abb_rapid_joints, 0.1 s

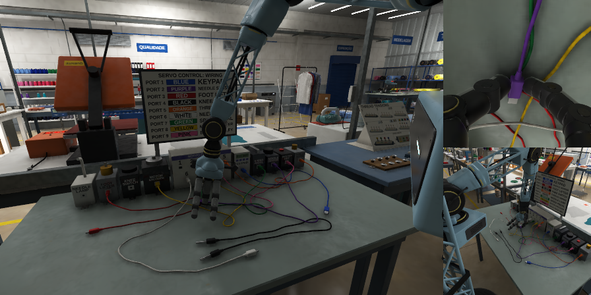R joints 29 64 21 104 -54 14 -98, 701 -95 26, 13 10 -99, -65 76 -1, 13, tips 0 -19 177, 30 124 157, 0 17 179, -30 124 157. Torso joints 714. Camera 196 412 451, 61 -73 -30, -77 -64 -1
MoveAbsJ [28.6,64.4,21.4,103.7,-54.1,14.1,-98.1], vmax, fine, tool0;
g_MoveTo 12.6;
Set_thumb [0.0,-19.4,176.8];
Set_index [30.3,124.3,157.1];
Set_middle [0.0,16.5,179.0];
Set_ring [-30.3,124.4,157.1];
Set_torso [714.0];

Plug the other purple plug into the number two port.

g_MoveTo 0.0;
Set_thumb [0.0,7.6,162.8];
Set_index [30.3,117.3,163.1];
Set_middle [0.0,-23.5,156.0];
Set_ring [-30.3,117.4,163.1];
